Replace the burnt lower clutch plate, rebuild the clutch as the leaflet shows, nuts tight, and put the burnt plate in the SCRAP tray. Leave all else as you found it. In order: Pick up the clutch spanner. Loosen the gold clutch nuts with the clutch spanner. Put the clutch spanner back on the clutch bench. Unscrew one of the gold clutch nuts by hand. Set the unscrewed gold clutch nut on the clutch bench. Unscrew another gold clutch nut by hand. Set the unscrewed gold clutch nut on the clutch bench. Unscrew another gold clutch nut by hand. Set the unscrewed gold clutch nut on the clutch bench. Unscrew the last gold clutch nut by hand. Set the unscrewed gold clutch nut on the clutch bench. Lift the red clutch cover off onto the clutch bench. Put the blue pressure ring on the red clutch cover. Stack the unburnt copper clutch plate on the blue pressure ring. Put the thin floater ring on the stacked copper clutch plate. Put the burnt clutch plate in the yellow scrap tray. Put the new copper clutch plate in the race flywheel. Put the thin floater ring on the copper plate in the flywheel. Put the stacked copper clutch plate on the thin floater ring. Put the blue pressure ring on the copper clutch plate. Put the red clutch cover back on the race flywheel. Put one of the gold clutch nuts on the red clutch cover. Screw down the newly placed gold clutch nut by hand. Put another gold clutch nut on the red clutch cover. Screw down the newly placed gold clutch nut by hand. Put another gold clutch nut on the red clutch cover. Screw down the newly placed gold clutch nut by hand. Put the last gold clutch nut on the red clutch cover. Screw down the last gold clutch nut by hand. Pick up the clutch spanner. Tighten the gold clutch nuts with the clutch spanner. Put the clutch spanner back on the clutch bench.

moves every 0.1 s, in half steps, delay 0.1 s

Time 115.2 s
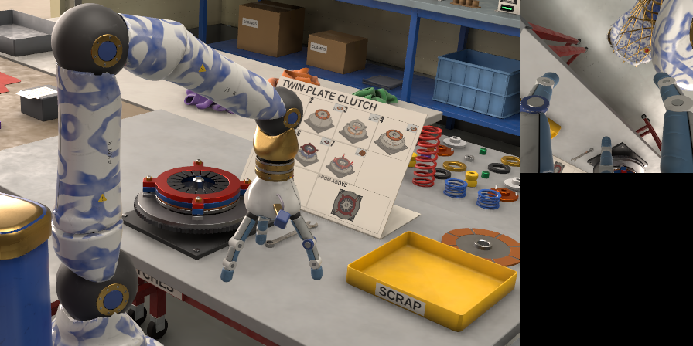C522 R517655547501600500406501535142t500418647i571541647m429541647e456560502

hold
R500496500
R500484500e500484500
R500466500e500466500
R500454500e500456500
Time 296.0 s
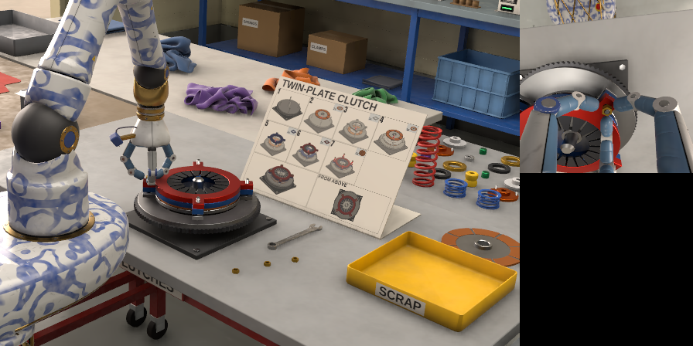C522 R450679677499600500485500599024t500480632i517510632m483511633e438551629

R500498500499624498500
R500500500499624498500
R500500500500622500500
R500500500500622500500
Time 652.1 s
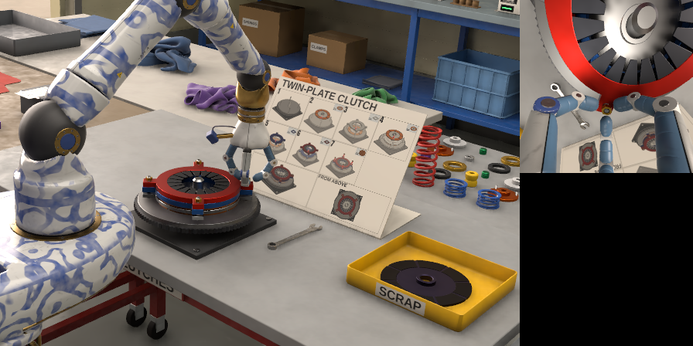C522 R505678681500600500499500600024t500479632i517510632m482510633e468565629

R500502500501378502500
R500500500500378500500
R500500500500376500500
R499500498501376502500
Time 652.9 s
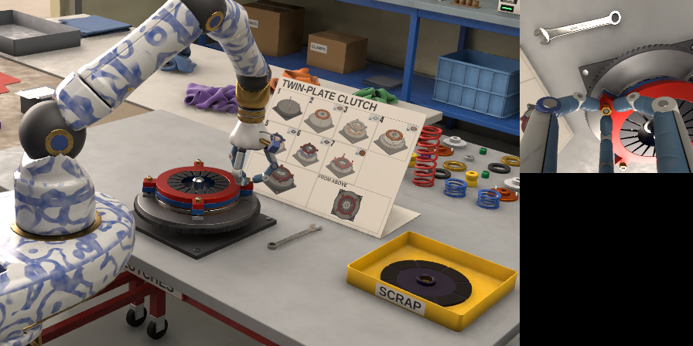C522 R505678681500600500403500477020t500482632i516509632m484509633e480570619

R500500500500384500500t500504500i496498500m505497499
R500500500501428502500t500504500i496498500m504497500
R500500500501474502500t500504500i501500500m499500500
R500500500500496500500t500500499i498499498m502499498
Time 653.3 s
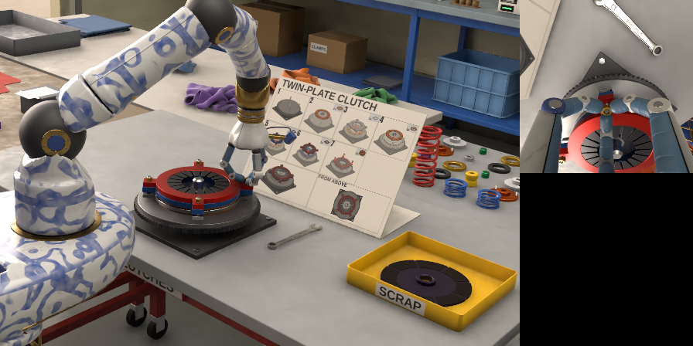C522 R505678681500600500445500416011t500487633i512507633m489506633e484573615

Rt500502498i496497497m505498496
R500500500500508500500t500504496i492495495m508496494
R500500500500550500500m508496495
R500500500500596500500i494497496m507496496
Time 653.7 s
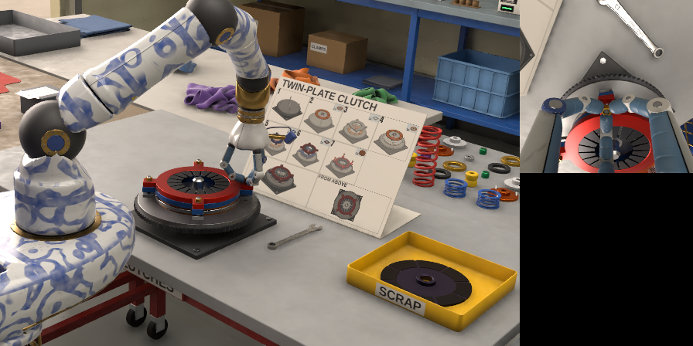C522 R505678681500600500445500416009t500487632i511506632m489506632e484574615

R500498500500618500500t500503498
R500498500500622500500
R500498500499624498500
R500498500497624500500
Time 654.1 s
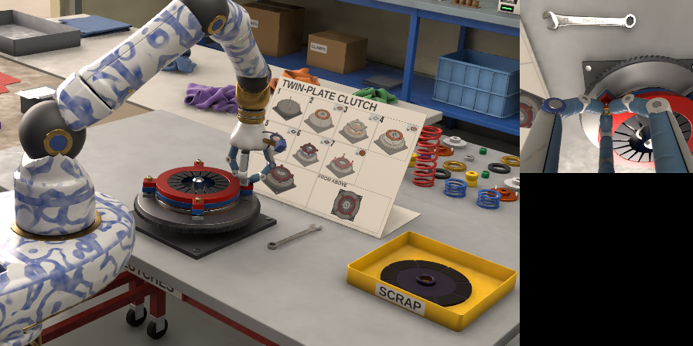C522 R505678681500600501402500478009t500487632i511506632m490506632e479570619

R500498500498622501500
R500498497500622500500
R499500498499622498500
R500498500497624500500
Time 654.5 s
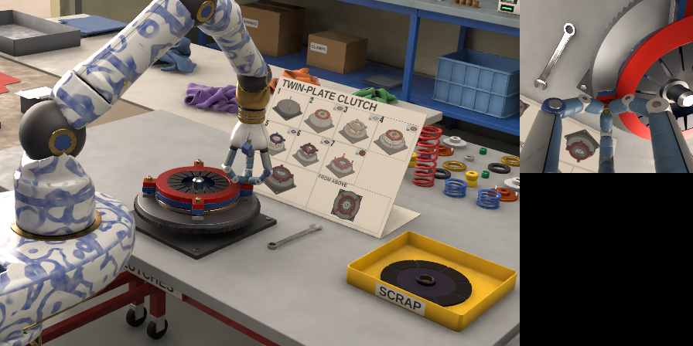C522 R505678682500600500422500563009t500487632i511506632m490506632e473567624

R499498498498624501500
R499500498500622500500
R499498498499622498500
R499498498499622498500
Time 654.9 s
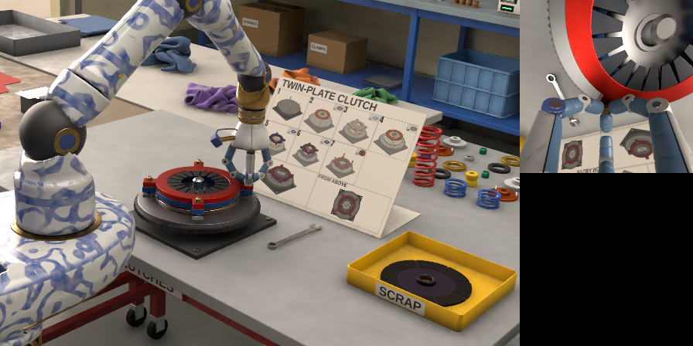C522 R505678682500600500501500600009t500487632i511506632m490506632e468566629

R499498498500622500500
R499498498500622500500
R499500498497624500500
R500498500497624500500
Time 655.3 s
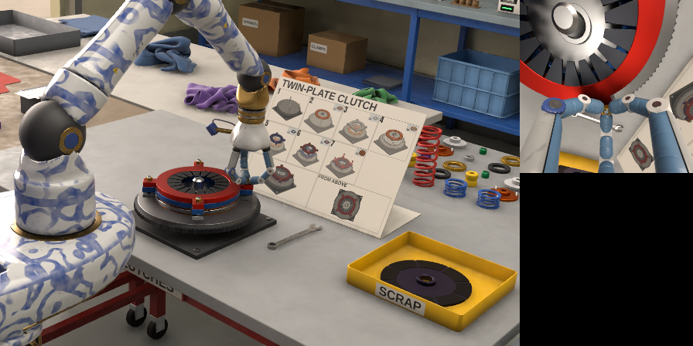C522 R505678681500600500579500562009t500487632i511506632m490506632e462565634

R500498500499622498500
R499498498500622497500
R499498498500624500500e476502518
R500498500500622500500
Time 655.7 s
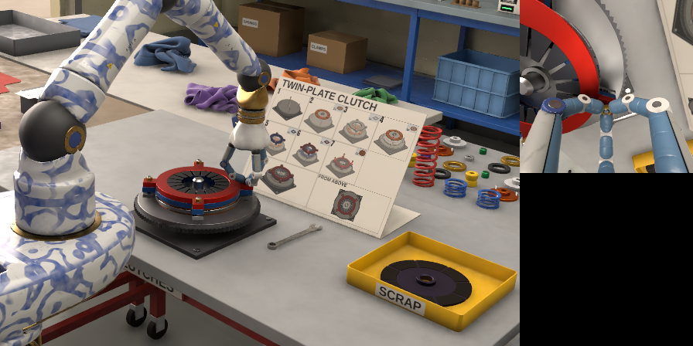C522 R505678681500600500597500477009t500487632i511506632m490506632e455566640

R500498500499622498500
R500498500499622498500
R500498500499624498500
R500498500499624498500t500503498i495498497m505497496
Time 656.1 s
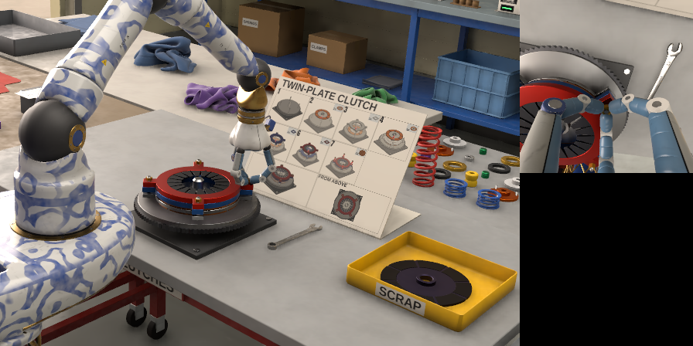C522 R505678682500600500543500410009t500487632i511506632m490506632e450568644

R500498500499622498500t500501499i498499499m502499499
R500498500500614500500t500499500i501500500m500501500
R500498500500574500500t500499500i501501500m499501500
R502498499500520500500t500498500i502501500m498501500
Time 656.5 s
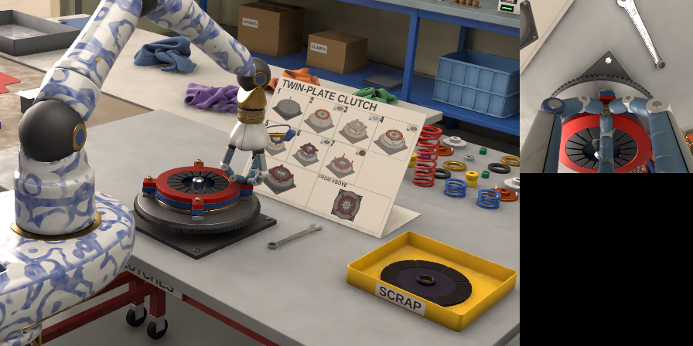C522 R505678682500600500458500409010t500486632i512506632m489506633e445571649

R500500497500454500500t500497499i502501499
R500500500500404500500t500494500i505503500m494503500
R500500500500380500500i504503500
R500500500500376500500m496502500
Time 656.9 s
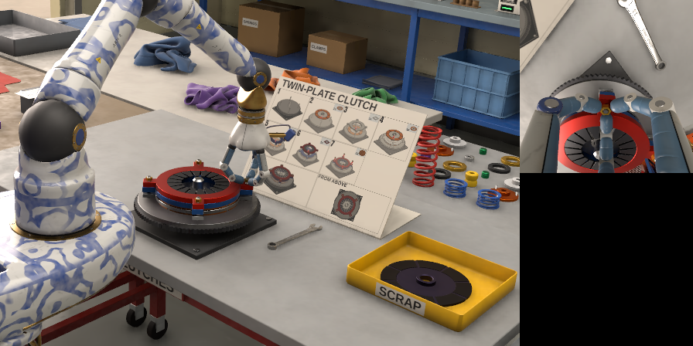C522 R505678682500600500478500402017t500483632i515508632m486508633e446570648

R500500500501376502500
R500498500501376502500
R500500500501378502500
R500500500501378502500
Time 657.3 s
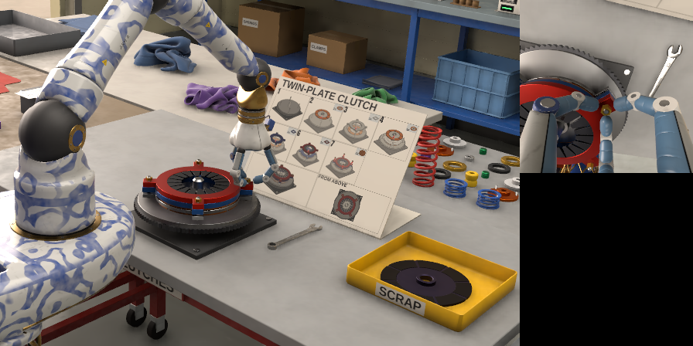C522 R505678682500600500564500423024t500479632i517510632m483510633e452567643

R500498500501378502500
R499498498501378502500
R500500500500378500500
R500500500503376500500
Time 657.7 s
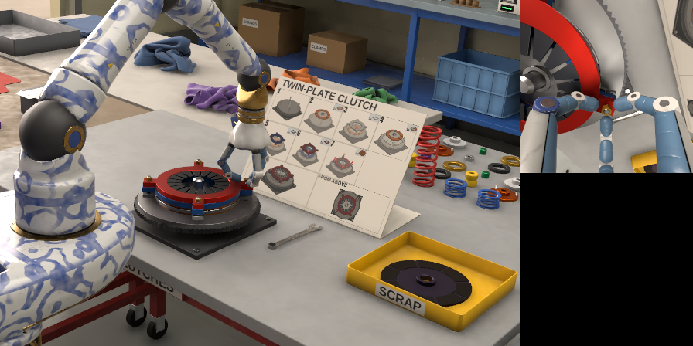C522 R505678681500600500600500501024t500479632i517510632m483510633e458565638

R500500500501376502500
R502498499501378502500
R500500500500378500500
R500500500500378500500
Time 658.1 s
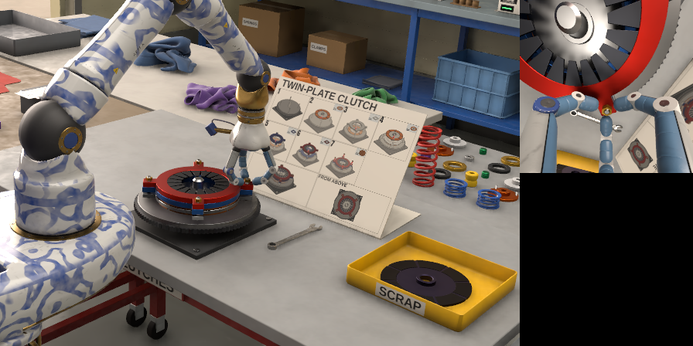C522 R505678681500600500561500579024t500479632i517510632m483510633e464565633

R500500500501378502500
R500500500501378502500
R500500500500376500500
R500500500500376500500
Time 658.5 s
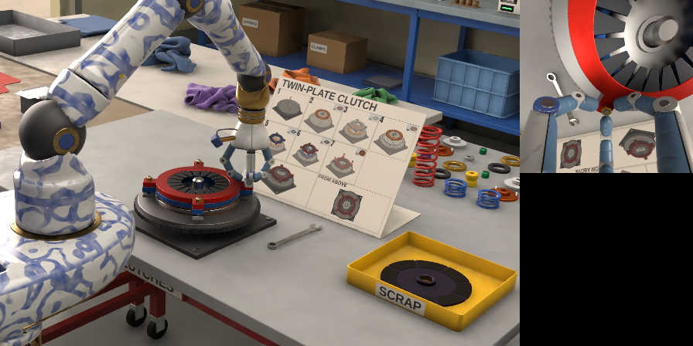C522 R505678681500600500477500597024t500479632i517510632m483510633e469566627

R500500500501378502500
R500500500501378502500
R500498500501378502500
R500500500500376500500t500503500i498499500m503499499
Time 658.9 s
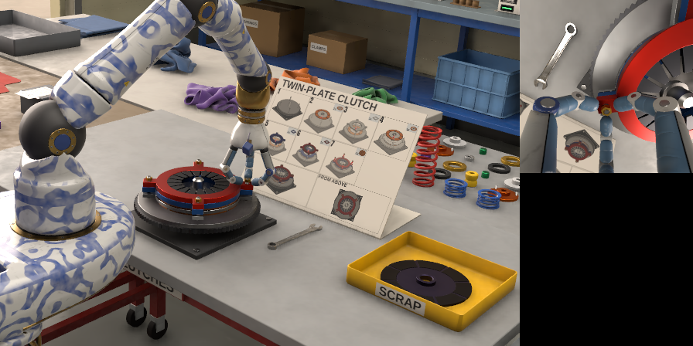C522 R505678681500600500410500543024t500479632i517510632m483510633e475568622

R500500500502376499500t500505500i496498500m505498499
R500500500503378500500t500505500m505497500
R500498500501378502500t500504500i496498500
R500498500500386500500t500504500i496498500m504497500
